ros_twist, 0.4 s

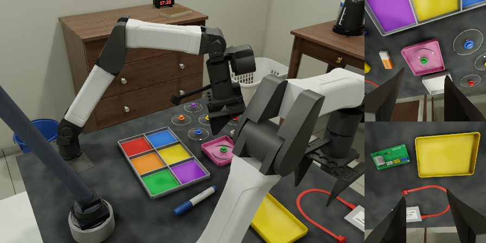R 398 -297 898, -5 -3 -100, -2 100 -3, 75. L 409 42 889, 19 -14 -97, 59 80 0, 75. Camera -140 -529 1415, 51 66 -55, 80 -60 1

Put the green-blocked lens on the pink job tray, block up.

finished: true
